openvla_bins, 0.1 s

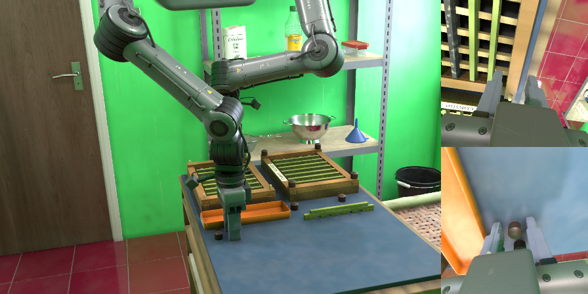R 29 200 1160, 5 94 33, 20 31 -93, 35. L 36 7 1525, 6 94 33, -20 -31 93, 35. Base. Camera 594, -5 -94 -33

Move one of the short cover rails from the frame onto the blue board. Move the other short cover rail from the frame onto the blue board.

128 123 125 128 128 128 95 128 128 128 128 128 128 95 128 128 128
